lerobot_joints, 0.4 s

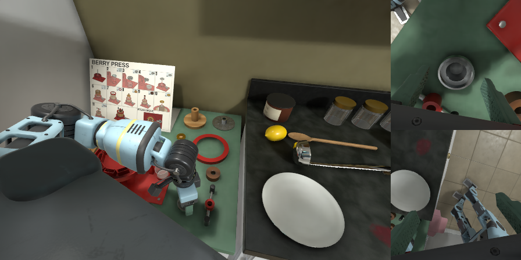R joints 130 57 -75 114 -61 115 -74, 349 -276 1261, 0 0 -100, -64 -76 -1, 110. L joints 75 54 -89 123 -117 81 31, 342 226 848, -1 0 -100, 64 77 -1, 75. Torso joints 487. Base. Head 33 43. Camera 123 45 1415, 61 40 -68, 54 -84 0
{"right_j1.pos": 130.0, "right_j2.pos": 56.6, "right_j3.pos": -75.4, "right_j4.pos": 113.9, "right_j5.pos": -60.5, "right_j6.pos": 115.0, "right_j7.pos": -74.0, "right_grip.pos": 100, "left_j1.pos": 74.8, "left_j2.pos": 53.8, "left_j3.pos": -88.7, "left_j4.pos": 122.8, "left_j5.pos": -117.0, "left_j6.pos": 80.6, "left_j7.pos": 31.5, "left_grip.pos": 68, "t1.pos": 487.0, "forward.pos": 0.0, "left.pos": 0.0, "turn_left.pos": 0.0, "pan.pos": 32.9, "tilt.pos": 43.1}

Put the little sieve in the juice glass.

{"right_j1.pos": 130.0, "right_j2.pos": 56.6, "right_j3.pos": -75.4, "right_j4.pos": 113.9, "right_j5.pos": -60.5, "right_j6.pos": 115.0, "right_j7.pos": -74.0, "right_grip.pos": 100, "left_j1.pos": 72.4, "left_j2.pos": 52.8, "left_j3.pos": -89.8, "left_j4.pos": 120.4, "left_j5.pos": -120.1, "left_j6.pos": 78.4, "left_j7.pos": 31.1, "left_grip.pos": 68, "t1.pos": 487.0, "forward.pos": 0.2, "left.pos": -0.1, "turn_left.pos": 0.0, "pan.pos": 32.9, "tilt.pos": 43.1}
